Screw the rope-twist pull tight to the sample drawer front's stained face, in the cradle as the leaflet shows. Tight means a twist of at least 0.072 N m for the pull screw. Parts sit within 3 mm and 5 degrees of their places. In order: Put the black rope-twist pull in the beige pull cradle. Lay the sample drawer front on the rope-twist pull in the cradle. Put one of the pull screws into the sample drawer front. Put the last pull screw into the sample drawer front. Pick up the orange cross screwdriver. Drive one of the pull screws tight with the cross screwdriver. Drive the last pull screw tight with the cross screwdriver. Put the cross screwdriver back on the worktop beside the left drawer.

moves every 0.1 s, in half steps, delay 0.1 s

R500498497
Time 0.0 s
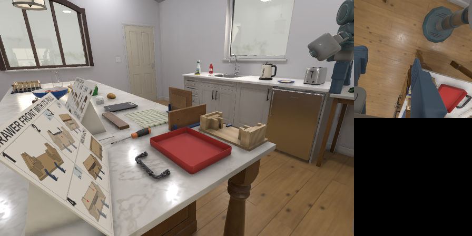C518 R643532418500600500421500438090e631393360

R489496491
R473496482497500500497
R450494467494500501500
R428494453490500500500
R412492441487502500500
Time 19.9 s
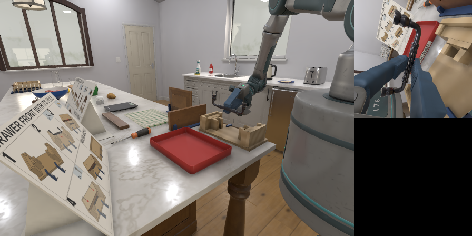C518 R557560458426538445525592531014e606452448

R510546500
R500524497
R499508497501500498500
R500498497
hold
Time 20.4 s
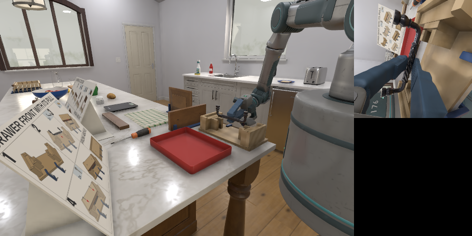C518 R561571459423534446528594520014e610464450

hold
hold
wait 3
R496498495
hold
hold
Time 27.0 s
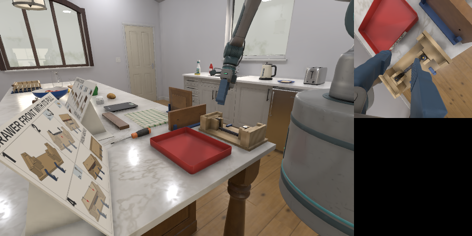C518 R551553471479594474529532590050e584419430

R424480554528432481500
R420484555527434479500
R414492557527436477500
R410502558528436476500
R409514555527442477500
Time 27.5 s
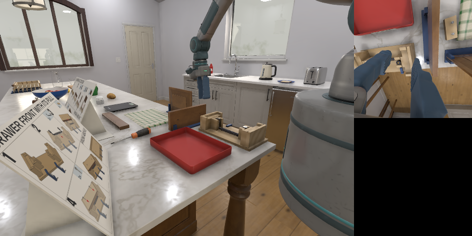C518 R530549486508599493474509596050e564425426

R416520550523450480500
R435522537520462485500
R460516523515476490500
R482508510508488495500
hold
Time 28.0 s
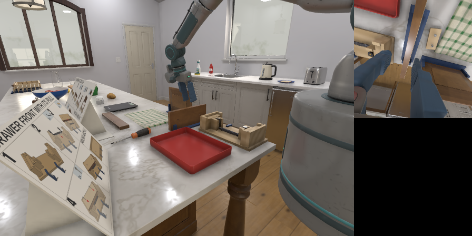C518 R512554496522597514443501582050e548438424

hold
hold
hold
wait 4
R504498498
R506498499
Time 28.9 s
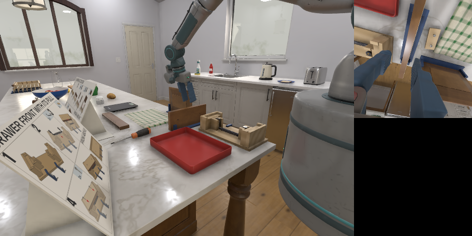C518 R512554497521597515442500581050e548439424

hold
hold
hold
R502512494502500501490
R503530492502500501483
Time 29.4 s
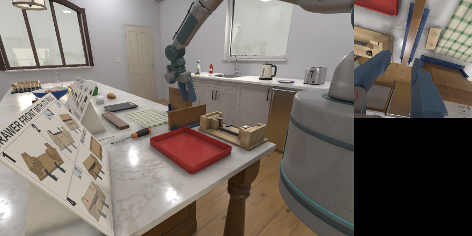C518 R513554497521597515442500581050e548439424

R507550490
R506558492500500500492
R505562493
R502556494
R505542493
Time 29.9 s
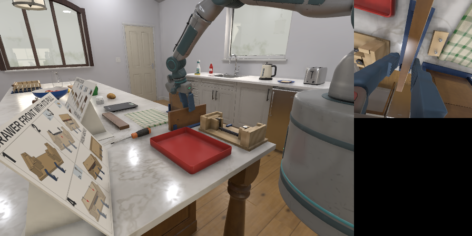C518 R514569495521597515442500582033e546446426

R506526492
R505510493
hold
R501498498
R501498498500500500467
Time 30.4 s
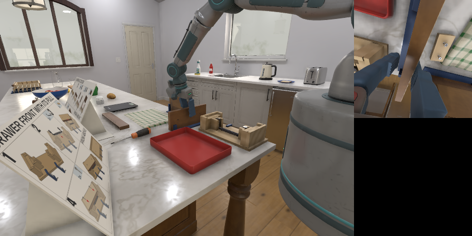C518 R514574495521597515442500581033e546450427

hold
hold
hold
hold
hold
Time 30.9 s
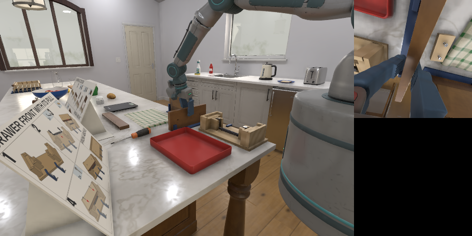C518 R514574495521597515442500581018e545450427

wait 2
R501482498
R501464498
R501442498502498501500
R502430497
R501434498
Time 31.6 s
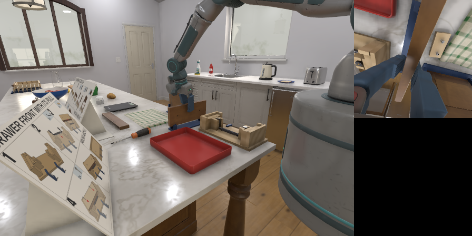C518 R514567495520597516441499581018e546445426

R501452498
R501476498
R501488498
hold
hold
R510480493496496499500
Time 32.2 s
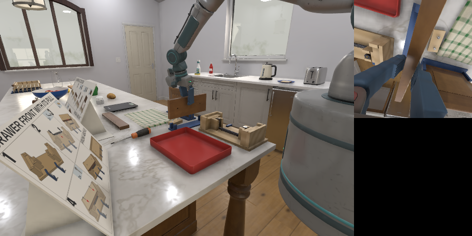C518 R514559495521597516441499581018e548439424

R518460488490490500500
R531434481480482503500
R544416473474474505500
R554406467465466510500
R560408460461462515500
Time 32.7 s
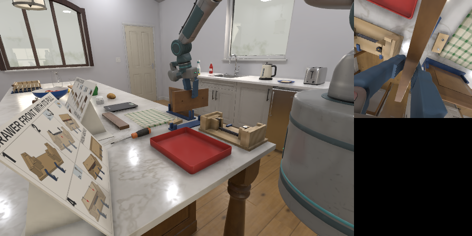C518 R520548491518598507432507573018e554429423

R562420458459458523500
R559432459459456529500
R558448457459456536500
R554462457461458542500
R551474458465460550500
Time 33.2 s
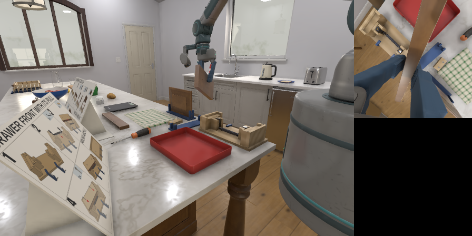C518 R535529481499597476408508538018e571417423

R549480458468462555500
R546486459473466562500
R542492461480472565500
R540500464484478568500
R538506466488484571500
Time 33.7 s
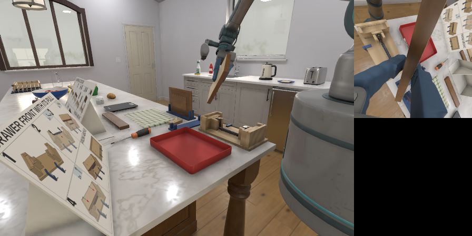C518 R547525472466579449407465509018e587418430

R534516467491490572500
R532524469496496573500
R531536470501504572500
R530544473503510572500
R530556476506518570500
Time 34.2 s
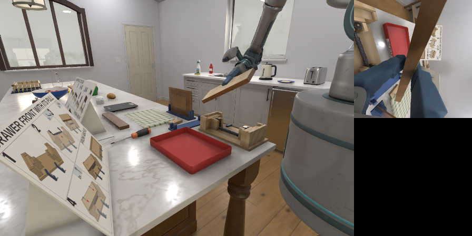C518 R556531464430542442446416505018e603432440

R527566478510524566500
R523578481510526554500
R517580484511524540500
R510568489507514523500
R503546493503506508500
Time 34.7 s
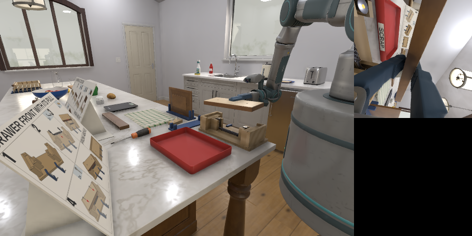C518 R562550460409501460498400502018e618462449

R499522497
hold
hold
hold
hold
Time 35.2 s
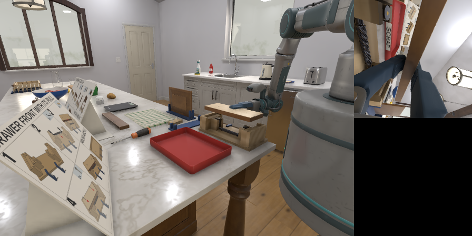C518 R563556460407499462501400501018e619469450

hold
hold
hold
R500496496499500502500
R498496495
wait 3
R499498497
R499512497
